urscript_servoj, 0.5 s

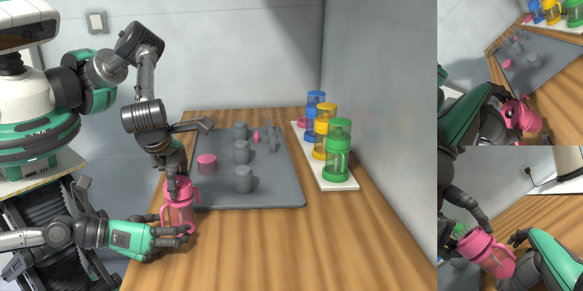R joints 60 39 -71 103 -144 16 -79, 544 78 39, -3 94 -34, 100 3 0, 73, tips 15 3 124, 24 90 125, 6 91 125, -10 40 66, -22 39 60. L joints 128 3 -132 60 128 -110 167, 537 112 120, 0 0 -100, 60 -80 1, 52, tips 15 -13 124, 24 -80 125, 5 -79 125, -10 -43 56, -22 -42 51. Torso joints 200. Base. Camera 1083 -321 516, -63 66 -41, 74 67 -5
servoj([1.0463, 0.6729, -1.2397, 1.7921, -2.5168, 0.2759, -1.3749]) # right
rq_move(62) # right
set_thumb([0.015, 0.003, 0.124]) # right
set_index([0.024, 0.090, 0.125]) # right
set_middle([0.006, 0.091, 0.125]) # right
set_ring([-0.010, 0.040, 0.066]) # right
set_little([-0.022, 0.039, 0.060]) # right
servoj([2.2352, 0.0472, -2.2997, 1.0545, 2.2271, -1.9249, 2.9154]) # left
rq_move(116) # left
set_thumb([0.015, -0.013, 0.124]) # left
set_index([0.024, -0.080, 0.125]) # left
set_middle([0.005, -0.079, 0.125]) # left
set_ring([-0.010, -0.043, 0.056]) # left
set_little([-0.022, -0.042, 0.051]) # left
set_torso([0.200])
set_base([0.000, 0.000, 0.0000])

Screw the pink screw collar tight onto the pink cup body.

servoj([1.0046, 0.5690, -1.1970, 1.7527, -2.5901, 0.3323, -1.3662]) # right
rq_move(115) # right
set_thumb([0.015, 0.009, 0.124]) # right
set_index([0.024, 0.078, 0.125]) # right
set_middle([0.006, 0.075, 0.125]) # right
set_ring([-0.010, 0.040, 0.067]) # right
set_little([-0.021, 0.039, 0.060]) # right
servoj([2.3322, 0.2026, -2.1930, 1.4756, 1.8200, -1.7141, 2.4593]) # left
rq_move(156) # left
set_thumb([0.019, -0.056, 0.111]) # left
set_index([0.022, -0.058, 0.121]) # left
set_middle([0.005, -0.058, 0.119]) # left
set_little([-0.021, -0.041, 0.051]) # left
set_torso([0.198])
